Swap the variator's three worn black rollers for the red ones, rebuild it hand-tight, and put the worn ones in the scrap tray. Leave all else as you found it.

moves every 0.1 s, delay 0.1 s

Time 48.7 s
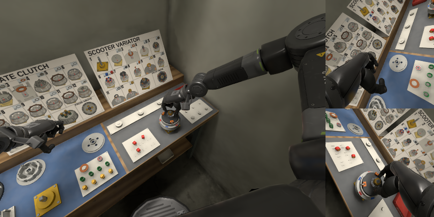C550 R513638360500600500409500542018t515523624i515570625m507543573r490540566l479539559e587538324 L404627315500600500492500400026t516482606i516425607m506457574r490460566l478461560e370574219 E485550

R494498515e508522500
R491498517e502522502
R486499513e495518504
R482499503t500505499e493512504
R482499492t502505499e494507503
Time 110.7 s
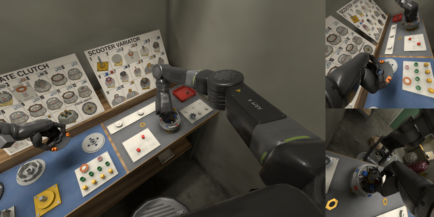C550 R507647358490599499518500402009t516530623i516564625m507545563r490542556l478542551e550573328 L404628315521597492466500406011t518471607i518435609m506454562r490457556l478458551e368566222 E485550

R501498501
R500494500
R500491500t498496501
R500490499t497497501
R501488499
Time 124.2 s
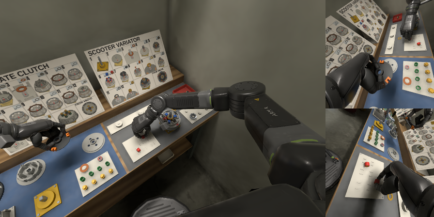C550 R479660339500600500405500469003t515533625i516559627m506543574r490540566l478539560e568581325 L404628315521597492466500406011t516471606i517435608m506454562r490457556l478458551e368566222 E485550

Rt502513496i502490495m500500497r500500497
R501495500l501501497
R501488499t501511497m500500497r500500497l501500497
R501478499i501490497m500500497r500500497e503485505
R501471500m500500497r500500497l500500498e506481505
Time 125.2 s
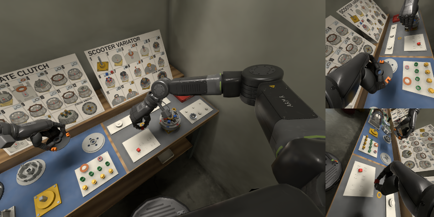C550 R481638340500600501404501472002t515534624i516558625m507544567r490540559l479540554e575567328 L404628315521597492466500406011t516471606i517435608m506454562r490457556l478458551e368566222 E485550

R543486531503520500500
R546496533503521500500m500501498r499501499
R546498533504521500500e534490486
R545499532504521500500m500501499l500501499e530490486
R540500529504519500500m500501499r500501499e525493487
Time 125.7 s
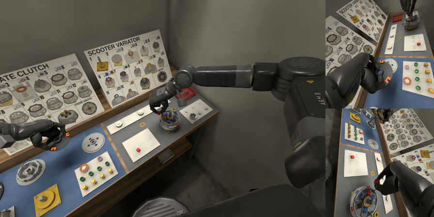C550 R502631356502600506400501505002t515534624i516558625m507544564r490542557l479541552e593560323 L404628315521597492466500406011t516471606i517435608m506454562r490457556l478458551e368566222 E485550

R531508522503514500500e516500491
R519518513502508500500
R508523505501504500500 Lt501491496
R503522501
R501518499
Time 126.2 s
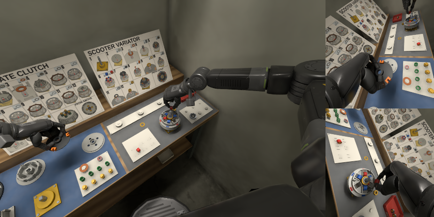C550 R515637366503600510404500527003t515534624i516558625m507545563r490542556l478542551e599560319 L404628315521597492466500406011t516471606i517435608m506454562r490457556l478458551e368566222 E485550

R501515499
R501510499
hold
hold
hold
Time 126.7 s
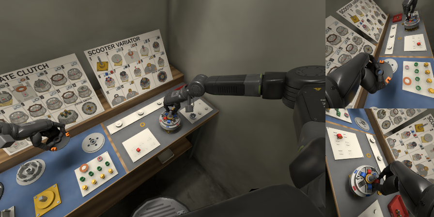C550 R515644366503599510404500527003t515534624i516558625m507545563r490542556l478542551e598564319 L404628315521597492466500406011t516471607i517435608m506454562r490457556l478458551e368566222 E485550

R500500499
R500501500
R500503500
R501504499
R501506499
R501506499
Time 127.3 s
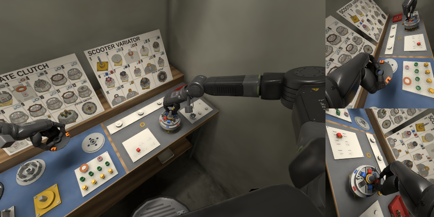C550 R515645366503599510404500527003t516534624i516558625m507545563r490542556l478542551e597565319 L404628315521597492466500406011t516471607i517435608m506454562r490457556l478458551e368566222 E485550

hold
hold
hold
Rt501505499i501495499
Rt500501500i500499500
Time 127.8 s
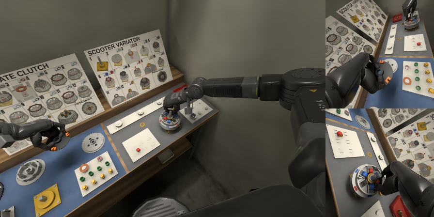C550 R515647366503599510404500527003t516534624i516558625m507545563r490542556l478542551e597566319 L404628315521597492466500406011t516471607i517435608m506454562r490457556l478458551e368566222 E485550

Rt500499500i500501500
Rt500498500i500502500
Rt500498500
Rt500497500i500503500
Rt499496500
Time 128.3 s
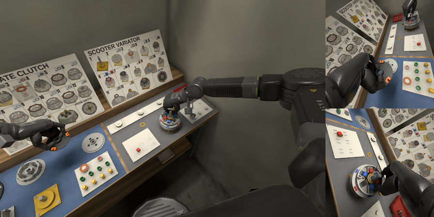C550 R515647366503599510404500527006t516532624i516560626m507545563r490542556l478542551e597566319 L404628315521597492466500406011t516471607i517435608m506454562r490457556l478458551e368566222 E485550

hold
Rt499496500
Ri499501500
Ri499502500
R502500499t499497500
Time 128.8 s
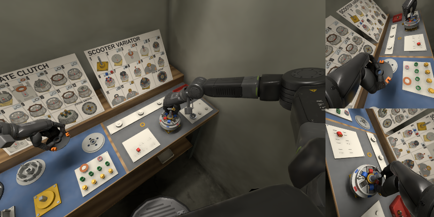C550 R515647366503599510404500527009t516529624i516562626m507545563r490542556l478542551e597566320 L404628315521597492466500406011t516471607i517435608m506454562r490457556l478458551e368566222 E485550

R503498499
R503494499
R502491499i500501499
R501490499i500500499
R501488499i500499500e502492500
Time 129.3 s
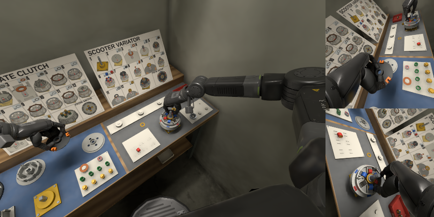C550 R515645366503599510404500527012t516527624i515563625m507545563r490542556l478542551e598565319 L404628315521597492466500406011t516471607i517435608m506454562r490457556l478458551e368566222 E485550

R501484500t498499501e501490501
R500475499500503501500t499503501m499498512r500498510l501497509
R501465497500508501500
R502467496499517501500t500503499i500497499m500499509
R502482494498526501500t501507498i501492498m500501501r500500501l500500501e508497495
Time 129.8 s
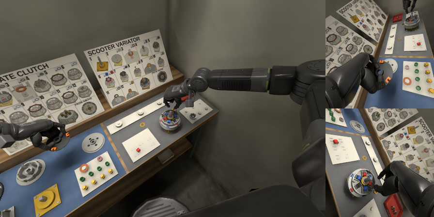C550 R515633365503599510406499534009t515529625i515563625m506543573r490540565l479539559e600559318 L404628315521597492466500406011t516471607i517435608m506454562r490457556l478458551e368566222 E485550

R502496493498532502500t501502500i499500500m500500501r500500501l500501500e505507496
R502500494498535502500t500500501i499503501m500500501
R502500494499537501500i499505501r500500501l500500501
R501499494499539501500
R501499493499540501500
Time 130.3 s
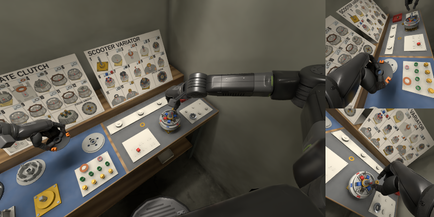C550 R516631362505600504441499580007t515531625i515562625m506543574r490540566l479539560e602561317 L404628315521597492466500406011t516471607i517435608m506454562r490457556l478458551e368566222 E485550

R502499493499539500500e481510510
R502500493499539500500e474507513
R502501493499538499500
R502501492499538498500
R502501492499538498500
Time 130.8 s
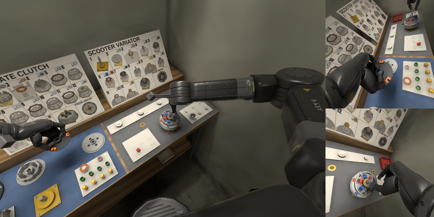C550 R517631359505600499505500600007t515531625i515563625m506543574r490540566l479539560e592567322 L404628315521597492466500406011t516471607i517435608m506454562r490457556l478458551e368566222 E485550

R502501493499538497500
R502501492498539497500e465510509
R502503493498535497500e468501509
R502510494499525497500e474498507
R502515496499515498500e483499504
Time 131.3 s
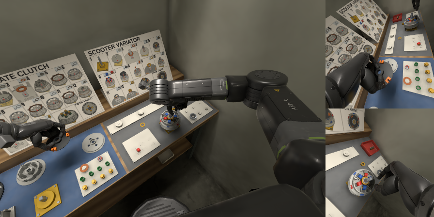C550 R518633356507600494564500577007t515531625i515563625m506543574r490540566l479539560e577572326 L404628315521597492466500406011t516471607i517435608m506454562r490457556l478458551e368566222 E485550

R502510498500507499500
R502503499
hold
hold
R502511499
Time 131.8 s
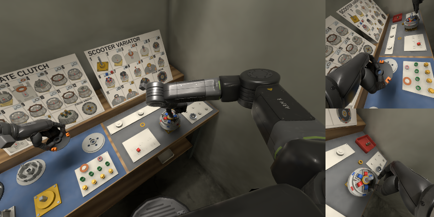C550 R518636355508599493571499570007t515531625i515563625m506543574r490540566l479539560e572572327 L404628315521597492466500406011t516471607i517435608m506454562r490457556l478458551e368566222 E485550

R503521499
R503521498
R502514499
R501510499
R501509499
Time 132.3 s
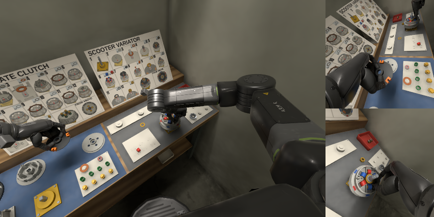C550 R519644355508599493571499570006t516531625i515563625m506543574r490540566l479539560e572576326 L404628315521597492466500406011t516471607i517435608m506454562r490457556l478458551e368566222 E485550

R501509499
R502508499 Lt502491496
R501505499
R502504499t500503500i500498500
Rt500505500i500496500
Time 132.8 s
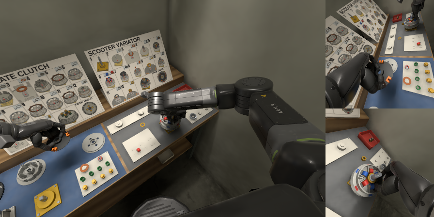C550 R518647355507599493571500570005t515533624i515563625m506543574r490540566l479539560e571578326 L404628315521597492466500406011t518471607i517435608m506454562r490457556l478458551e368566223 E485550

hold
Rt501505500i500501500
Rt500502499i500496499l500500499
Rt501506498i501492498m500500498r500500498l500500498
Rt501510496i502487496m500500497r500500497l501500497
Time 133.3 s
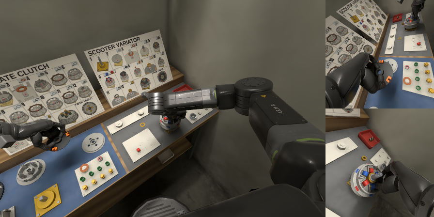C550 R519648355508599493571500570001t514536624i515561626m506543574r490540566l478539559e571578326 L404628315521597492466500406011t518471607i517435608m506454562r490457556l478458551e368566223 E485550

Rm500500497
R501500499t501511496m500500497r500500497l501501497
R501496499m500500497r500500497
R501492499m500500497l501500498
R501488499t501511497m500500497r500500497l500500498e502492502
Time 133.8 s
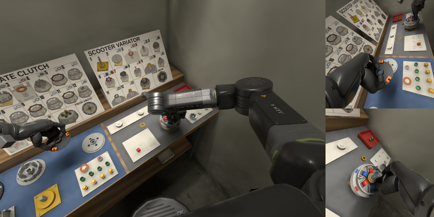C550 R519648355508599493571499571001t515536624i516560625m507544570r490540562l479540555e571578326 L404628315521597492466500406011t518471607i517435608m506454562r490457556l478458551e368566222 E485550

R501486499e502490503
R501480499m500500497r500501497l500500498
R501474500500499500500
R503467507500497501500m500500497r500501498l500501498
R506468516501494501500
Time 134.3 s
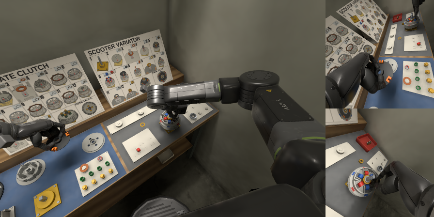C550 R519638355508599493570499571001t515536624i516560625m507544566r490541558l479540553e573573327 L404628315521597492466500406011t518471607i517435608m506454562r490457556l478458551e368566222 E485550

R511477532502487502500m500501497r500501498
R514491545504481503500e522484497
R517498553505478503500r499501499l500501499e524487495
R518500556505477502500e520491495
R518500556506477502500e519496494
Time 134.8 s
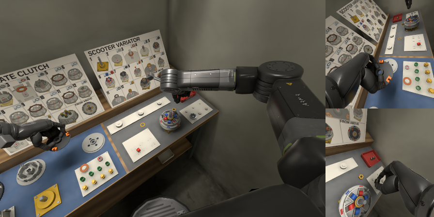C550 R524631375505600500548498588001t515536624i516560625m507545563r490542556l478541551e581565326 L404628315521597492466500406011t518471607i517435608m506454562r490457556l478458551e368566222 E485550

R517500556506477502500e516498494
R517501556506477501500e510499496
R518504554507478501500e505501498
R515515547506481501500
R512527537505485500500
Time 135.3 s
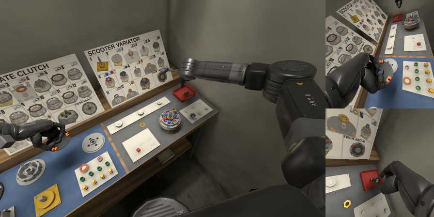C550 R532632404501599510511490599001t515536624i516560625m507545563r490542556l478542551e587564325 L404628315521597492466500406011t518471607i517435608m506454562r490457556l478458551e368566222 E485550

R507539521503491500500
R504542509502496501500
R501529501502498501500
R501511499
hold
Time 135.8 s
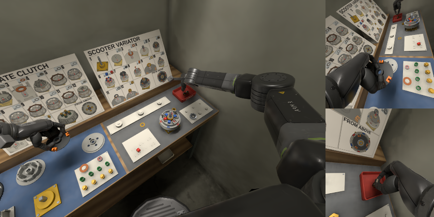C550 R534648412500599514499486599001t515536624i516560625m507545563r490542556l478542551e582573324 L404628315521597492466500406011t518471607i517435608m506454562r490457556l478458551e368566222 E485550

hold
hold
R500511500 Lt499491496
R500522500
R501526499
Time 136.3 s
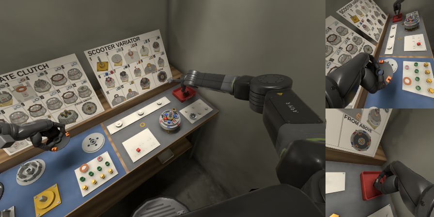C550 R534651412500599514499486599001t515536624i516560625m507545563r490542556l478542551e581574324 L404628315521597492466500406011t517471607i517435608m506454562r490457556l478458551e368566222 E485550

R501521499e489510500
R501516499
R501511499
R501506499
Rt501509498i501492498r500501500
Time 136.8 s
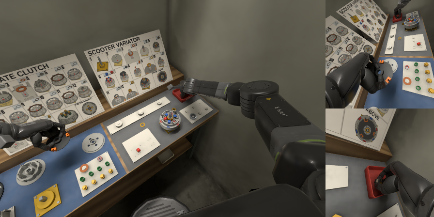C550 R535661412500599514499486599001t515536624i516560625m507545563r490542556l478542551e576580324 L404628315521597492466500406011t516471607i517435608m506454562r490457556l478458551e368566222 E485550

Rt500503499i500497499
Rt500499500i500501500r500499500
Rt500498500i500501500r500499500
Rt500498500i500502500
Rt500498500i500502500
